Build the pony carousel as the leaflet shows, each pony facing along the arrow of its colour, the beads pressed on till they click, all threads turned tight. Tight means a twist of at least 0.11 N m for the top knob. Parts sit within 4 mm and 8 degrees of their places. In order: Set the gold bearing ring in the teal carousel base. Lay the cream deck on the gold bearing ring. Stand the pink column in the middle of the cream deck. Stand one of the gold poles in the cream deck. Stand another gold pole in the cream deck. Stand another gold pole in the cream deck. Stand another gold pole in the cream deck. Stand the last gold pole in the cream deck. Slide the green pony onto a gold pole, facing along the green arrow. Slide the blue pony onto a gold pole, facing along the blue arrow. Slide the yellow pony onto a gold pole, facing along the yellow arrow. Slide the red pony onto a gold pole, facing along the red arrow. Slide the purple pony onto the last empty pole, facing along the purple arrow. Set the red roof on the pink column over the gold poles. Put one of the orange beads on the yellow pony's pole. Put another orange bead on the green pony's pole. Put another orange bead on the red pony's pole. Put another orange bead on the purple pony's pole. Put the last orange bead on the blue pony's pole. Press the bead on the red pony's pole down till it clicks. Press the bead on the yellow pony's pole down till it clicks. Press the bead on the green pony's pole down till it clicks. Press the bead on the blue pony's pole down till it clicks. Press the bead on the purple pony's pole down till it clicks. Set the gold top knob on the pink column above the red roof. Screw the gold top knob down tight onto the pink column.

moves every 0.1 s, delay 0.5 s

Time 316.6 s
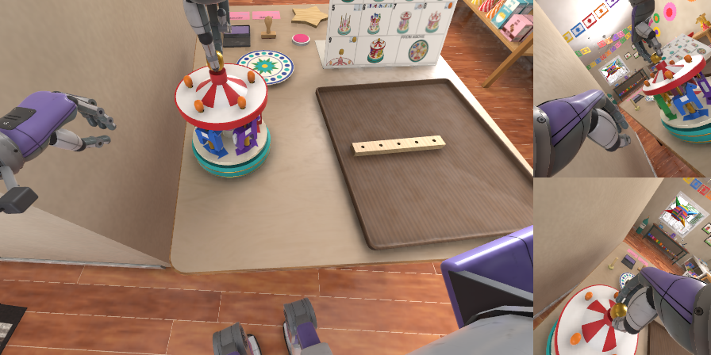C560 R477555343500600500470500596026t514525625i524565626m506565625r489543556e561495311 L427574315509587549485550415010t515466625i521440626m504441625r488440622e382540205 E482559

R500500500500467501500t501499500m500501500r501499505e498526507
R500501500500485501500r500499505
R501501500r500499503
hold
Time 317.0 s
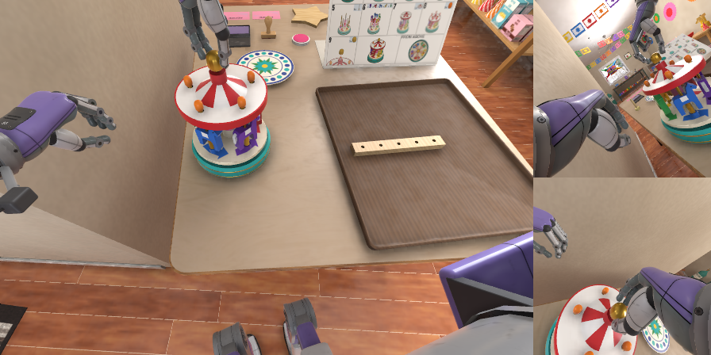C560 R477555342500600500416500554041t514519625i524574626m506574625r489542559e571505312 L427574315509587549485550415010t515466625i521440626m504441625r488440622e382540205 E482559

hold
hold
R492503494
R484505489
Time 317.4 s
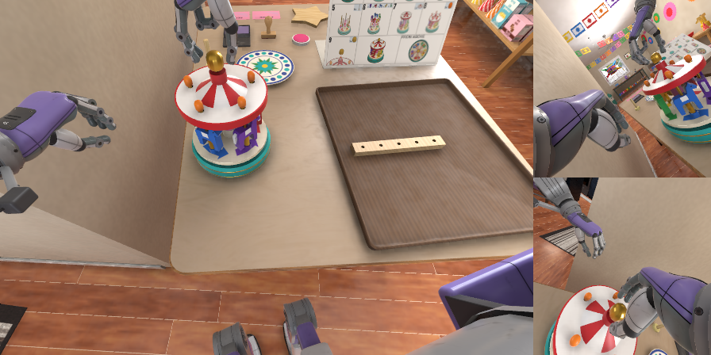C560 R477555343500600500402499518046t515516625i524577626m506577625r490541565e570511314 L427574315509587549485550415010t515466625i521440626m504441625r488440622e382540205 E482559

R480505491
R480502498
R483500505e482496503
R486500510
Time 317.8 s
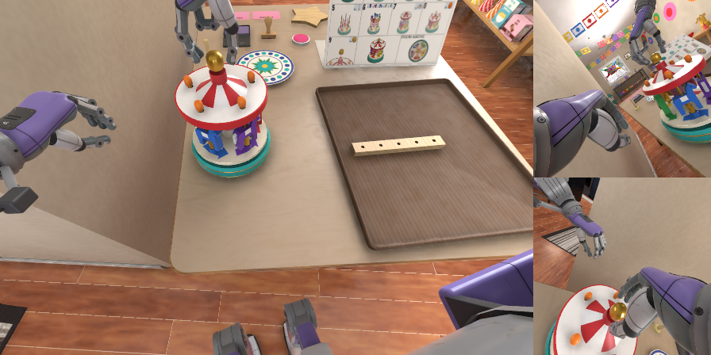C560 R476555342500600500402500518046t515516625i524577626m506577625r490540566e570511314 L427574315509587549485550415010t515466625i521440626m504441625r488440622e382540205 E482559

R491500514t496504499
R496500517t493505499
R503500518t490504499
R509501516t489499499
